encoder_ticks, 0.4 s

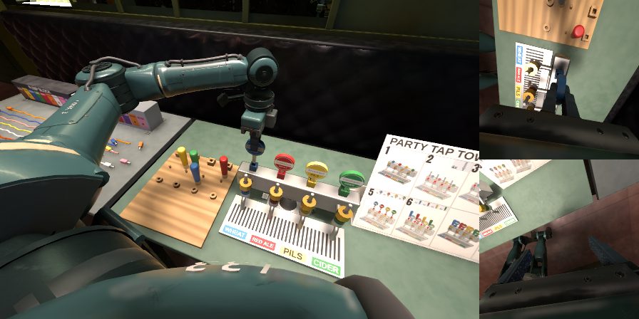R joints 9 111 13 121 -61 97 -147, 309 -368 384, 0 0 -100, 0 -100 0, 110. L joints 86 48 -83 100 88 -95 153, 472 220 231, 0 0 -100, 98 19 0, 11. Torso joints 434. Base. Head 32 45. Camera 99 43 584, 60 37 -71, 52 -85 0
2148,3315,2191,3422,1358,3147,378,110,3023,2590,1109,3189,3048,971,3789,11,434,0,0,2048,2407,2560

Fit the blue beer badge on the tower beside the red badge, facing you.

2149,3315,2190,3422,1358,3148,378,110,3005,2590,1103,3189,3032,988,3788,0,434,0,0,2048,2407,2560
